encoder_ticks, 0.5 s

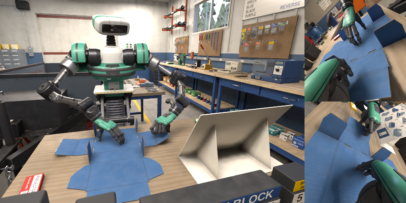R joints 44 35 -60 94 68 -55 -29, 463 -34 814, 1 1 -100, 32 95 2, 96, tips 15 -13 122, 21 106 124, 3 114 124, -12 107 121, -28 103 103. L joints 37 54 -47 85 104 -56 -68, 485 222 822, 5 -15 -99, -30 94 -16, 29, tips 16 -17 107, 16 -77 107, 6 -43 74, -10 -40 66, -22 -39 59. Torso joints 294. Base. Camera 1259 -1 1252, -93 22 -29, 23 97 0
2551,2446,1370,3113,2822,1424,1717,96,15,-13,122,21,106,124,3,114,124,-12,107,121,-28,103,103,2472,2665,1513,3013,3230,1413,1270,29,16,-17,107,16,-77,107,6,-43,74,-10,-40,66,-22,-39,59,294,0,0,2048

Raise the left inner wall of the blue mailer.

2551,2437,1362,3094,2820,1421,1713,92,15,-8,123,21,106,124,4,101,127,-12,107,121,-28,105,103,2527,2679,1492,3101,3194,1409,1393,28,17,-18,106,16,-77,108,6,-43,74,-10,-40,66,-21,-39,60,293,0,0,2048
